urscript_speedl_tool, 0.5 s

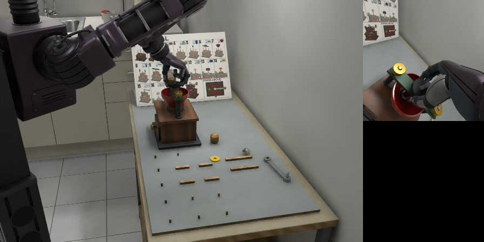R -23 444 1127, -1 100 -1, 95 1 31, 35, tips 14 15 105, 20 63 105, 6 63 105, -8 34 48, -18 34 44. Base. Camera 656, 0 46 89, 100 0 0

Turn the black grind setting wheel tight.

speedl(in_tool([0.001, 0.000, -0.001, -0.02, 0.00, 0.29]), a=5)
rq_move(191)
set_thumb([0.000, 0.000, 0.000])
set_index([0.000, 0.000, 0.000])
set_middle([-0.002, 0.003, 0.000])
set_ring([-0.002, 0.002, -0.001])
set_little([-0.001, 0.002, -0.002])
set_base([0.000, 0.000, 0.000])
